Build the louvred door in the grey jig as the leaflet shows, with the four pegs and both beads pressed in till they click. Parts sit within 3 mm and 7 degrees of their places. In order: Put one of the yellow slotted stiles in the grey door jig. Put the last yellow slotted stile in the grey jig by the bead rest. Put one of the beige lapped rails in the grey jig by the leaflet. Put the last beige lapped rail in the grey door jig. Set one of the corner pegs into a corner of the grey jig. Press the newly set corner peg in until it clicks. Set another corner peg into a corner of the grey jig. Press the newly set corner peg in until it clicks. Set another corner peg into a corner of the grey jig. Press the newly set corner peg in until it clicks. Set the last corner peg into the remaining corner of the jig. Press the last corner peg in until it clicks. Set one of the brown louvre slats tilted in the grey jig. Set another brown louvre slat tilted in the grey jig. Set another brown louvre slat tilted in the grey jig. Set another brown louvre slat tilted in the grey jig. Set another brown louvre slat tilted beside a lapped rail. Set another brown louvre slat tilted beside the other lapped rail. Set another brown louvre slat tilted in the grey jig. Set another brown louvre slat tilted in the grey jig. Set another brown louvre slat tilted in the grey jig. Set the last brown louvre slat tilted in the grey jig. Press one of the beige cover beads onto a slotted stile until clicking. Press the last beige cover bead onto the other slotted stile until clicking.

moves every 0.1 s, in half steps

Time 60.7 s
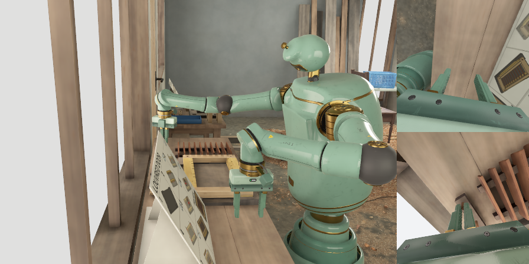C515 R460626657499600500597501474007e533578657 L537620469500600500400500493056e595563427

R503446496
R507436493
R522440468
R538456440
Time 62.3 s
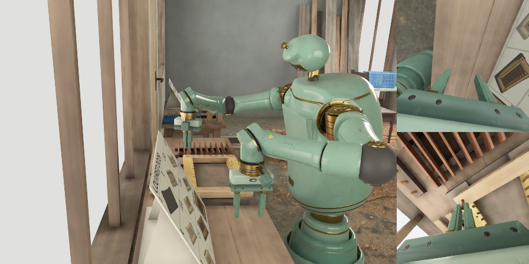C515 R489617611499600500596501474007e537581664 L537620469500600500400500493056e595563427

hold
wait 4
R500506500
R500512500498500502500
R500514500
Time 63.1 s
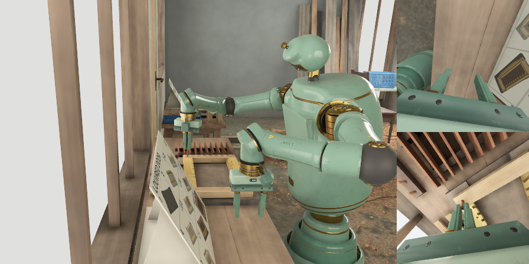C515 R489618611499600499597501474007e538582664 L537620469500600500400500493056e595563427

R502510500
R502506500
hold
hold
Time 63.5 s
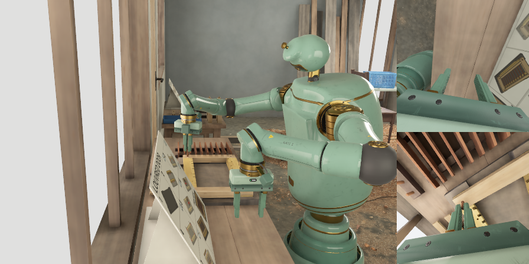C515 R489620611498600498596501474007e538583664 L537620469500600500400500493056e595563427

hold
R500508500
R500516500
R500520500
R502520500
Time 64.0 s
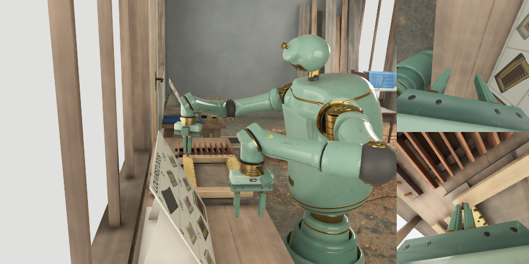C515 R489623611498600499596501474007e539585664 L537620469500600500400500493056e595563427

hold
R502506500502500500515
R500504500500500500506e501510496
hold
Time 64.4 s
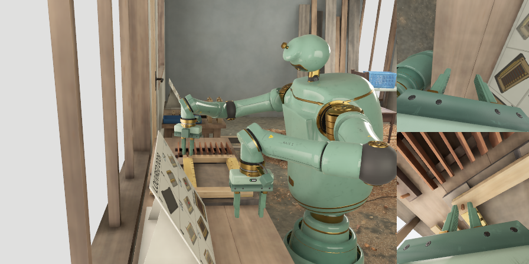C515 R489625611498600499596501474021e539587664 L537620469500600500400500493056e595563427

R502500500500500500500
R502496500
R500486500
R500474500
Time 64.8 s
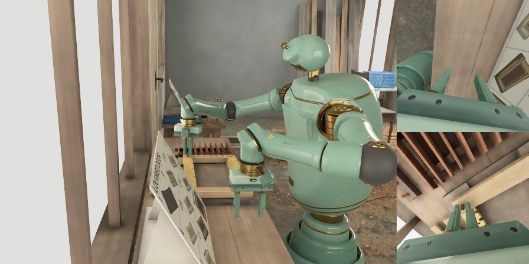C515 R489624611498600499596501474013e539586663 L537620469500600500400500493056e595563427

R502480500
R502492500
hold
R500500500500500500487
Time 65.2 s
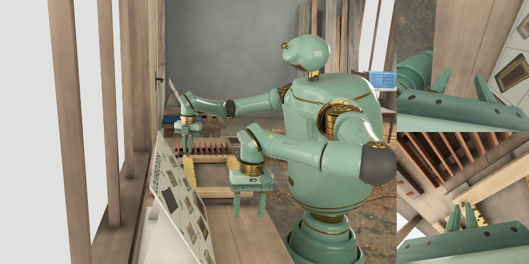C515 R489621611498600499596501474013e539584664 L537620469500600500400500493056e595563427

hold
hold
hold
hold
R502504500
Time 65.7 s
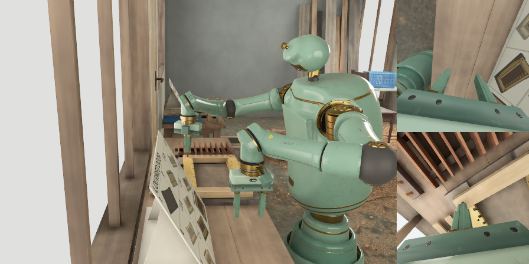C515 R489621611498600499596502474000e539584664 L537620469500600500400500493056e595563427

R502510500
R500514500
R500516500
R502520500
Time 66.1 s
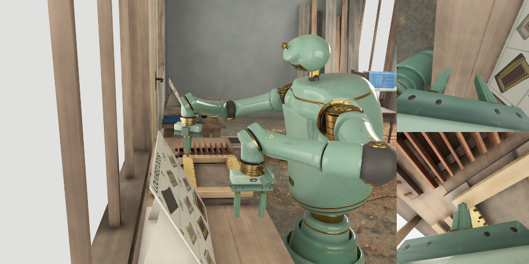C515 R489623610498600499596502474000e539586664 L537619469500600500400500493056e595563427

R502524500
hold
hold
hold
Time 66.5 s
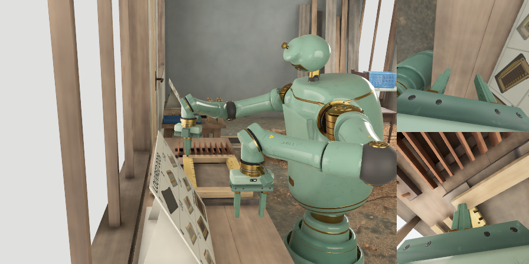C515 R489624610498600499596502474000e539586663 L537620469500600500400500493056e595563427

R499498506
R491482515500500500524
R470470539496500501500
R453466562494500501500
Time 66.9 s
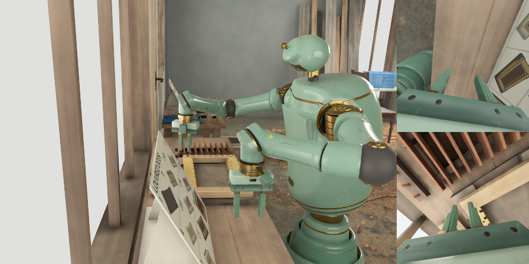C515 R485620616498600497596501474024e539584665 L537620469500600500400500493056e595563427

R440476580494500501500e503494507
R434488587494500501500
R432494589493500503500
R432494589493500505500
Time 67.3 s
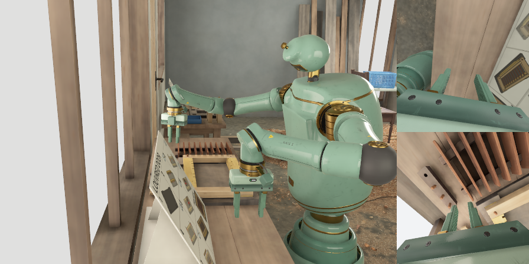C515 R471618635498600491597500474024e539583665 L537619469500600500400500493056e595563427

R435500585495500503500
R440510578495500503500
R460522551
R481528525
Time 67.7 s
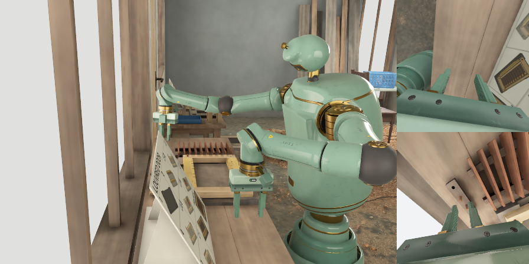C515 R461621648498599487597499474024e535579659 L537620469500600500400500493056e595563427

R494520509
hold
hold
hold
hold
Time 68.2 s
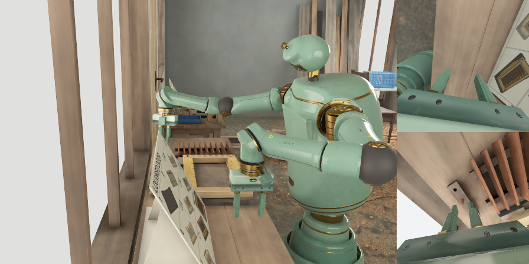C515 R461623649497599488597500474024e535580659 L537619469500600500400500493056e595563427

R502508502
R502518502
R502522502
R500520498
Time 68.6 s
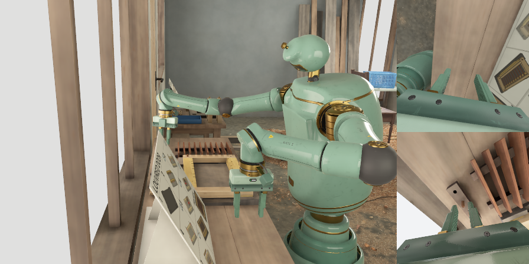C515 R461626649497599488597500474024e535582659 L537620469500600500400500493056e595563427

R500512498
hold
hold
hold
R500498500500500502476
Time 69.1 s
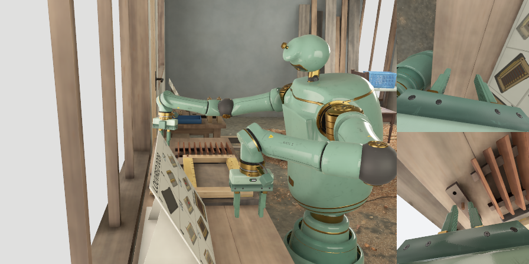C515 R461628649497599488597500474024e535582659 L537620469500600500400500493056e595563427

hold
hold
hold
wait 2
R502484500
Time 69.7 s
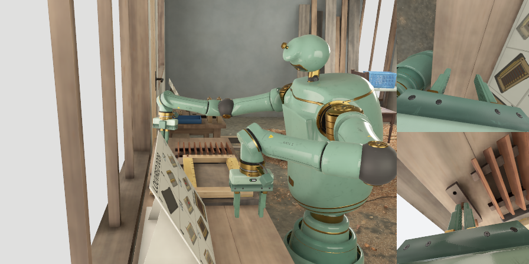C515 R461628649496599488597501474007e535583659 L537620469500600500400500493056e595563427

R502464498
R502444498
R504434489
R514442460
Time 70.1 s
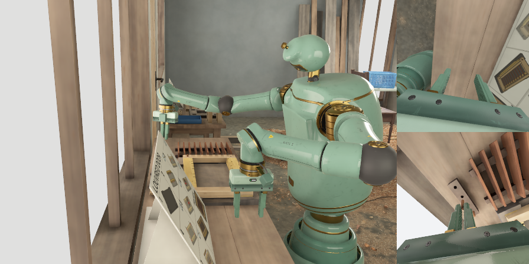C515 R461617648495599488597501474007e535579660 L537619469500600500400500493056e595563427

R524460427500500498500
R530478406
R532492396498500498500
R532498394
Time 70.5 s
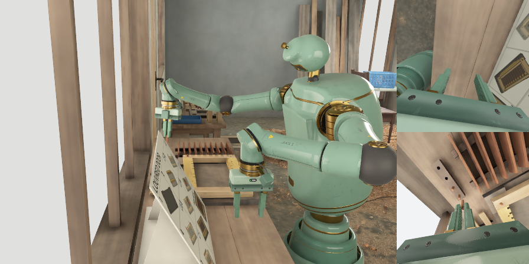C515 R466611630495599489596502474007e534579659 L537620469500600500400500493056e595563427

R534500395
R535500393
R533500390
R533500392
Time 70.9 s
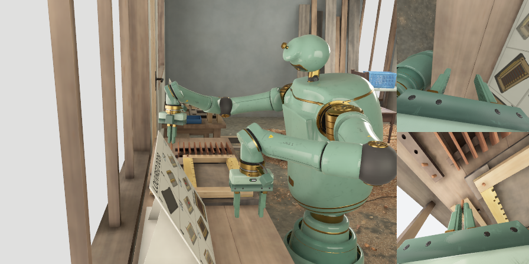C515 R473611607496599489596501474007e532580654 L537620469500600500400500493056e595563427

R532500394e485506450
R532500396e484506444
R532500396e485500440
R532498396e486496436
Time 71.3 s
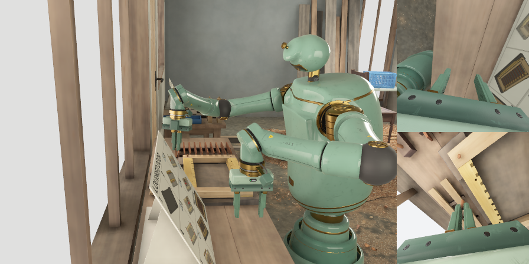C515 R479611584496599489596501474007e529581642 L537620469500600500400500493056e595563427

R532498394
R532498394
R530498396
R530498396
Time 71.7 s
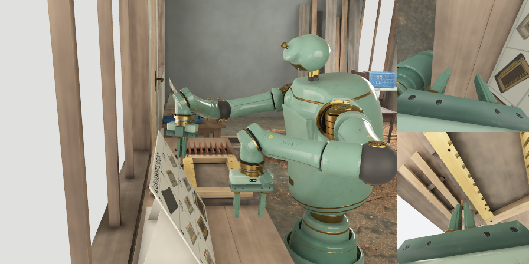C515 R486611562496599489596501474007e526579627 L537620469500600500400500493056e595563427

R532498396
R532496396e509494412
R530498396
R529506400
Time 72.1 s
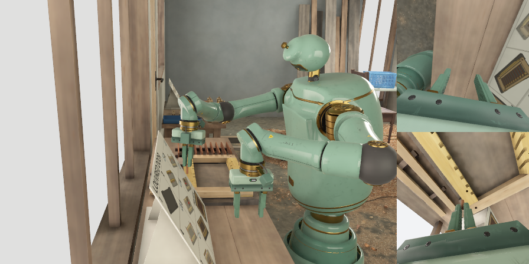C515 R493611539497599489596500474007e528576608 L537620469500600500400500493056e595563427

R525514411
R517524442498500502500
R507528475
R501520494
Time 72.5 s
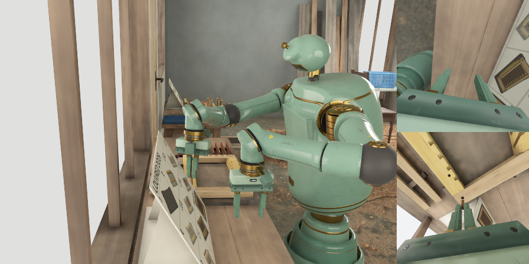C515 R497616526496599488596501474007e532577596 L537620469500600500400500493056e595563427

hold
hold
hold
hold
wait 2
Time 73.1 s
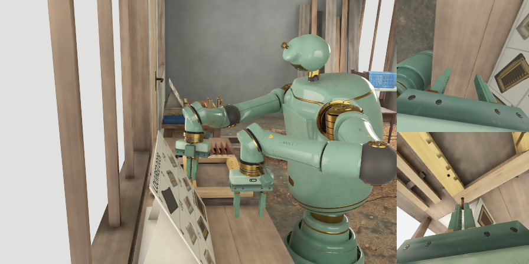C515 R496617526496599488596501474007e532578596 L537620469500600500400500493056e595563427

R502506500
R502514500
R502516502
R502514502
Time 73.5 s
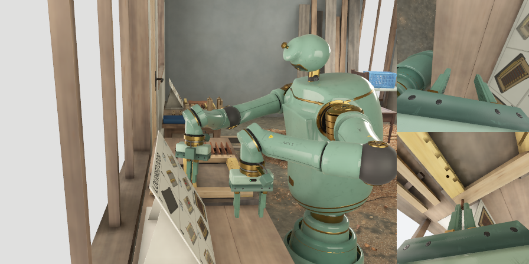C515 R497620526496599488596501474007e532579596 L537620469500600500400500493056e595563427

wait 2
R500498500
hold
R500500500
R502508500
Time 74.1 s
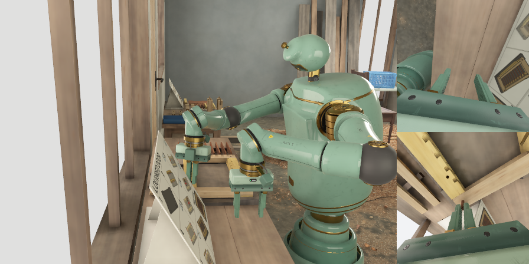C515 R496620526496599488596501474007e532580596 L537620469500600500400500493056e595563427

R502516500
R500520500
R500520500
R502512500
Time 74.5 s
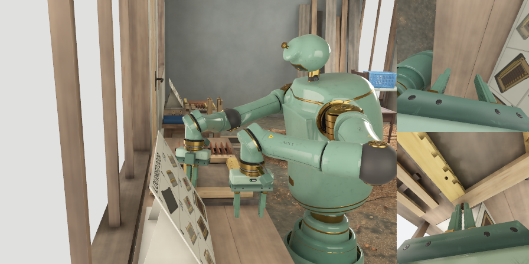C515 R496624526496599488596501474007e533581596 L537619469500600500400500493056e595563427

R502508500500500500514
R502506500500500500506
R500498500
R500482502 L502498500
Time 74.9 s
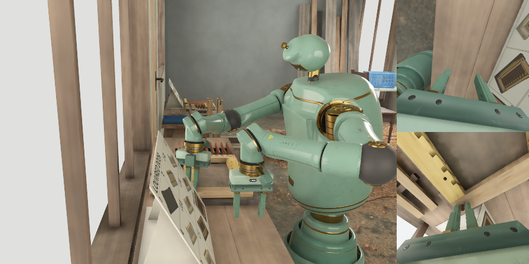C515 R497625526496599488596501474013e533582596 L537620469500600500400500493056e595563427

R502474502
R502480502
hold
hold
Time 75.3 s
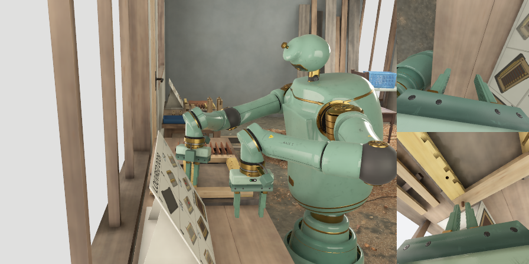C515 R497621526496599488596501474013e532580597 L537620469500600500400500493056e595563427

R502498500500500500487
hold
hold
R500500500
hold
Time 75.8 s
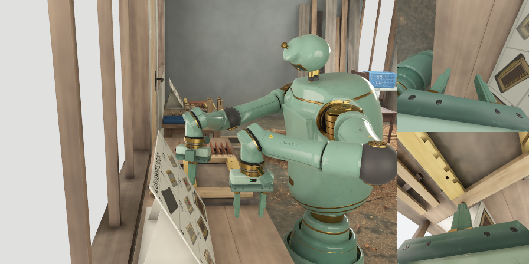C515 R497621526496599488596501474000e532580597 L537620469500600500400500493056e595563427

R502504500
R502510500
R500514500
R500516500
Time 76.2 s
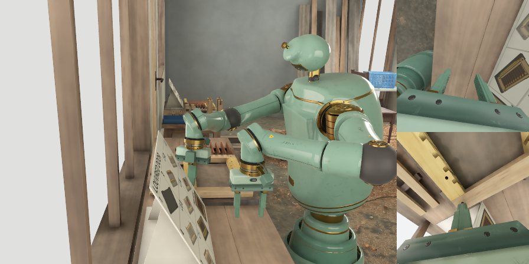C515 R497622526496599488596501474000e532581596 L537619469500600500400500493056e595563427

R500522500
R500526502
hold
hold
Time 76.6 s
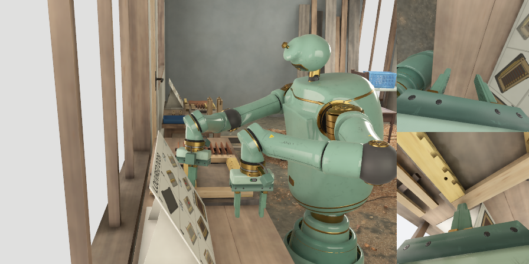C515 R497624526495599488596501474000e533582596 L537619469500600500400500493056e595563427

hold
R499500506
R497486516
R487472544502500500500
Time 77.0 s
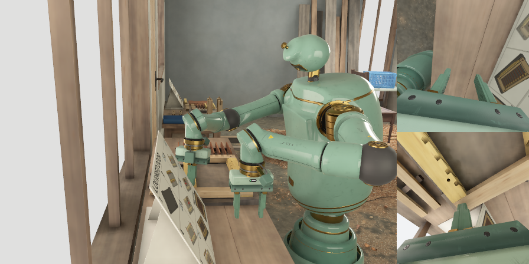C515 R496622528496599488596501474000e532582598 L537620469500600500400500493056e595563427

R479466575502500498500
R471478596502500498500
R468492606504500499524
R467498610505500497500
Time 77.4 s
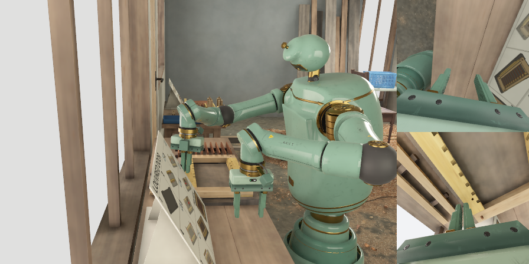C515 R490618549496599490596501474021e528582614 L537620469500600500400500493056e595563427

R469498610505500497500
R469498610
R467498608504500499500e503504572
R467498608e504504564
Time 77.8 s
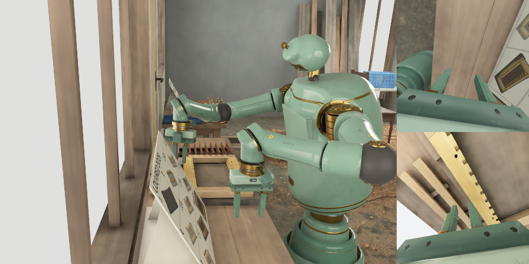C515 R482618572497600492596501474024e527582631 L537620469500600500400500493056e595563427

R467496608505500497500e506500562
R467496608e507496558
R468496606504500499500e510496553
R469498608
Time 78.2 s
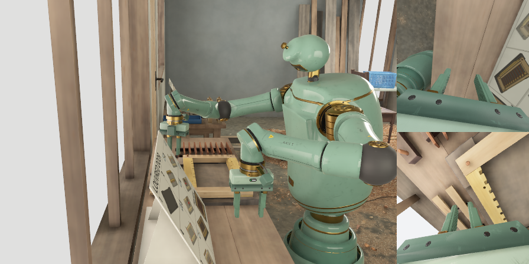C515 R475618595498600495597500474024e529582643 L537619469500600500400500493056e595563427

R467498608504500499500
R467498608504500499500
R468496606504500501500
R467496608504500501500
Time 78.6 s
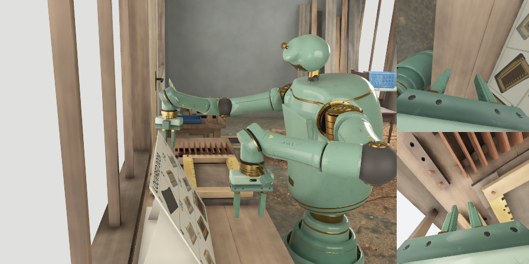C515 R468617618499600497597500474024e532580652 L537620469500600500400500493056e595563427

R468496606504500499500
R468504602504500499500
R470512592504502501500
R480524559
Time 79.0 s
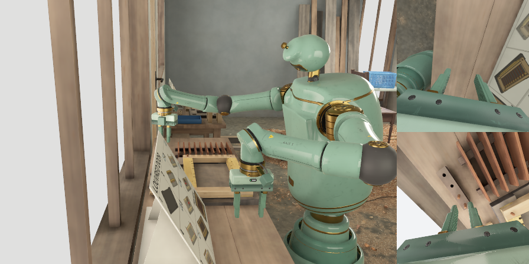C515 R462619639500600499596499473024e532578655 L537620469500600500400500493056e595563427

R491528527504500503500
R498520508
hold
hold
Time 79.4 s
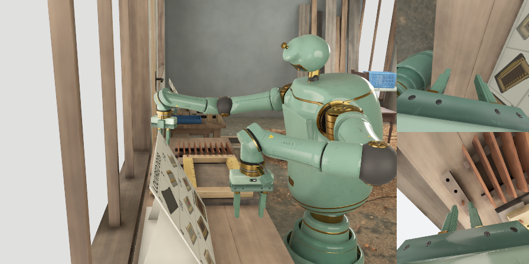C515 R461623640499600500597500474024e533579655 L537620469500600500400500493056e595563427

hold
hold
R500508500
R500518500
R502522500
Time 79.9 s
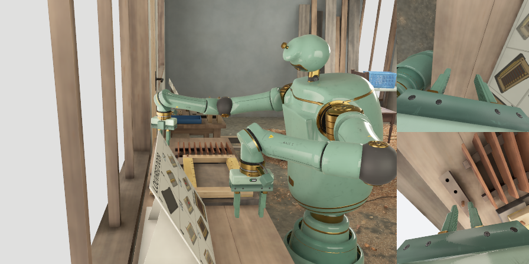C515 R461625640500600500596500474024e533580655 L537620469500600500400500493056e595563427

R502518500
R502510500
hold
R500500500
hold
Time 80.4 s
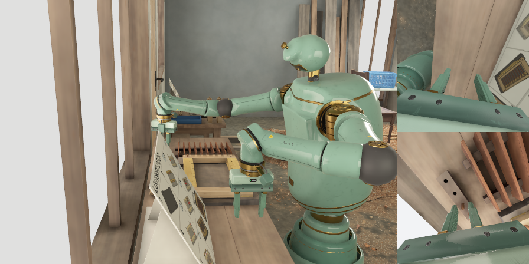C515 R461628640500600500596500474024e533582655 L537620469500600500400500493056e595563427

R500498500500500500476
hold
hold
hold
